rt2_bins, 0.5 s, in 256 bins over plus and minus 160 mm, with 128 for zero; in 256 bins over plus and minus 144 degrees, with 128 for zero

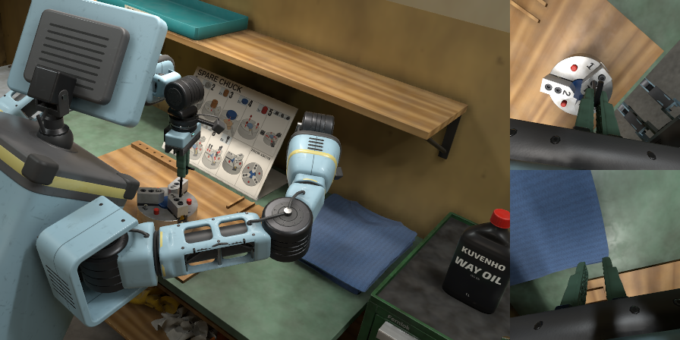R 600 -321 162, 0 -1 -100, -100 0 0, 22. L 432 -62 197, 1 -3 -100, -91 -41 0, 6. Base. Camera -377 -901 893, 69 52 -50, 65 -75 11

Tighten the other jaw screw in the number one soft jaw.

0 128 128 128 128 128 128 204 132 127 127 128 128 181 255 128 128 128
